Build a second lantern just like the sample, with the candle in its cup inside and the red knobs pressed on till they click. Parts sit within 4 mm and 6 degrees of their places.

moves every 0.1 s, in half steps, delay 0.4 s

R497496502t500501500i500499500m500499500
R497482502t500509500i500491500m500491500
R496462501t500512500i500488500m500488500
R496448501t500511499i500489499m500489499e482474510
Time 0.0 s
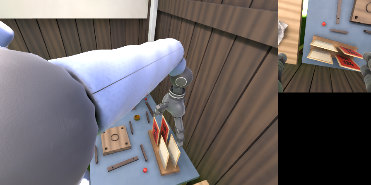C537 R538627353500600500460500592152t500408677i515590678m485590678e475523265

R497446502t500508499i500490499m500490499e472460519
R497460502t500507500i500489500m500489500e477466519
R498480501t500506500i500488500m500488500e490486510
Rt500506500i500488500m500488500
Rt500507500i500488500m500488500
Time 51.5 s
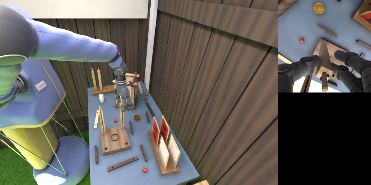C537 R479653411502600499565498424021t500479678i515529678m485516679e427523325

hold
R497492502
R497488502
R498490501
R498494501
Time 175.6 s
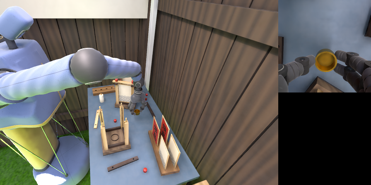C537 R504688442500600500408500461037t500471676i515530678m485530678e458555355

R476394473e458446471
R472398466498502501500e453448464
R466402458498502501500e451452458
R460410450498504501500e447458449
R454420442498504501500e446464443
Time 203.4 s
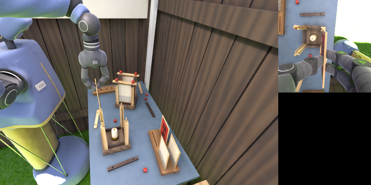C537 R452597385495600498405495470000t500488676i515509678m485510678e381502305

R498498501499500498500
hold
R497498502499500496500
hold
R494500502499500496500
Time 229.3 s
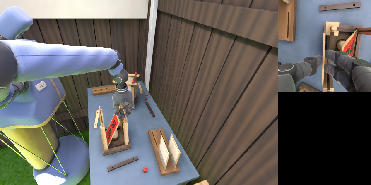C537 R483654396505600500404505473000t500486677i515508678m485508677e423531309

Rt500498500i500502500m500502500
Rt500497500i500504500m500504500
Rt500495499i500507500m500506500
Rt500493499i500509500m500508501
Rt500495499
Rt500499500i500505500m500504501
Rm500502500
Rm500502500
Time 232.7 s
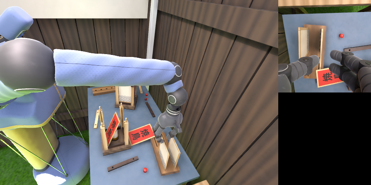C537 R539652355497600499402497480020t500478677i515521678m485521678e438540322

R502512503
R504526502
R502536503501500497500
R499538503e513540484
R496530501e514540485
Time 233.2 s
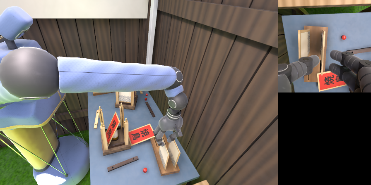C537 R540655354498600499402497480020t500478677i515521678m485521678e439543320

R497520502e515536490
R498506504500500500500e512524496
hold
hold
hold
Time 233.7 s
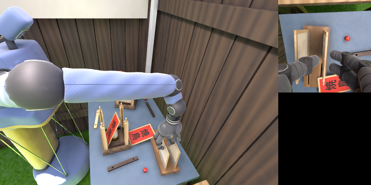C537 R541665354498600499402498481020t500478677i515521678m485521678e441550317

hold
Rt500504500i500496500m500496500
Rt500505500i500495500
Rt500505500m500495500
Rt500505500i500495500m500495500
Rt500505500i500495500m500495500
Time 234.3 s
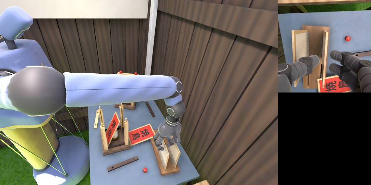C537 R541666354498600499402498481020t500478677i515520678m485521678e441552316

Rt500505500i500495500m500495500
Rt500505500i500495500m500495500
Rt500505500i500495500m500495500
Rt500501500i500499500m500499500
Rt500505497i500496498m500497498
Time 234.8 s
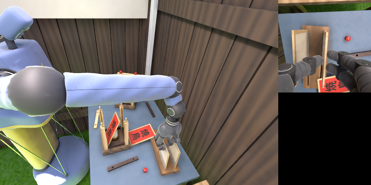C537 R541666354498600499402498481005t500486677i515513678m485513678e442552316

Rt500509495i500493496m500493496
Rt500512494i500491496m500491496
hold
hold
hold
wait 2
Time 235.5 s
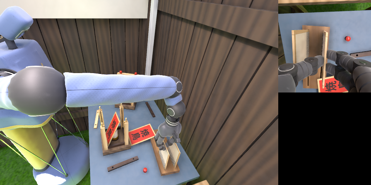C537 R541666354498600499402498481000t500489676i515510678m485510678e442552316

R497494502
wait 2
R498498501
R498494501
R497480502
R497462502
R497446502
R498434504
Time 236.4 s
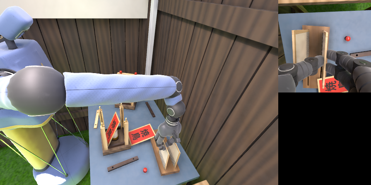C537 R540666354498600500402498481000t500489676i515510678m485510678e441551316

R490416510500496500500
R481400515500490500500
R469394522498482501500e476442524
R459398529498476501500e473440524
R451404534498470501500e468440520
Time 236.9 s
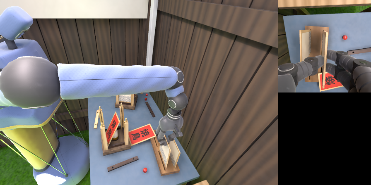C537 R540653354499600500402498480000t500489676i515510678m485510678e439547317

R446410538499466503500e457426530
R440418539499464503500e456428531
R438422543499464503500e459442521
R435432543499462503500e461454515
R436440542499462503500e464458511
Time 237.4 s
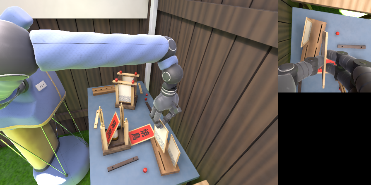C537 R530627361499600499409499460000t500489676i515510678m485510678e430530320

R438444543499462503500
R438446543499462503500
R436452545499464503500
R436456545498462501500
R438460543498462501500
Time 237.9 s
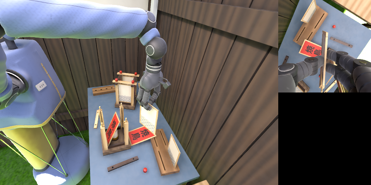C537 R513608372499600498428497430000t500489676i515510678m485510678e416513325

R438460543499462503500
R438464543499462503500e465472510
R438468543499462503500e464474508
R436472545501464502500e466478504
R438476543501464502500
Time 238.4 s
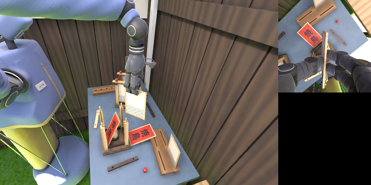C537 R497597383499600496457496410000t500489676i515510678m485510678e405503326

R438478543498462501500
R438484543498462501500
R436490545501462502500
R438500541501464502500
R445520536498468501500
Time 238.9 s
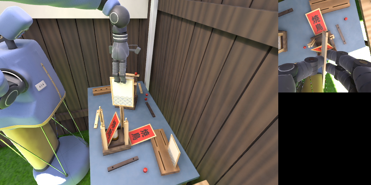C537 R480589394500600495492495400000t500489676i515510678m485510678e394495328

R454538532498472501500e516520477
R472540522501484502500e523526474
R489532508
R497514502
R497502502
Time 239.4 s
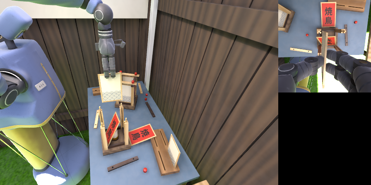C537 R464591404502600493525493403000t500489676i515510678m485510678e387492327

hold
hold
hold
R498502501
R498506501
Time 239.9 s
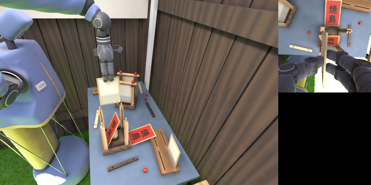C537 R462597406502600494529494405000t500489676i515510678m485510678e391496324

R497506502
R497506502
R497506502
R497508502
R497508502
R498506501
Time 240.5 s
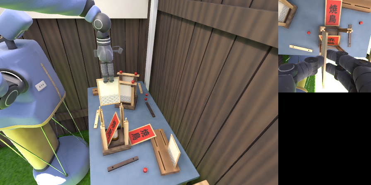C537 R462598406502600495529494405000t500489676i515510678m485510678e392497323

R497506502
R497508502
R498508504
R498506504
R497506502
